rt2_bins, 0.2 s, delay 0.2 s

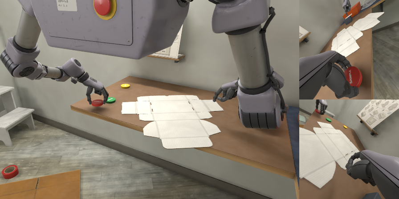R 527 -214 936, 0 1 -100, 58 81 1, 0, tips 33 78 94, 26 110 121, 5 41 64, -11 37 59, -27 36 54. L 385 425 862, 0 -1 -100, -62 79 -1, 55, tips 15 -10 124, 24 -81 125, 5 -80 125, -12 -43 55, -28 -40 51. Base. Camera -383 -290 1350, 81 42 -42, 46 -89 2

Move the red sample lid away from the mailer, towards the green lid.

0 128 128 128 128 128 128 255 128 128 128 128 128 128 128 128 128 128 128 128 128 128 128 128 129 118 128 128 128 148 128 128 128 128 128 128 128 128 128 128 128 128 128 128 128 128 128 128
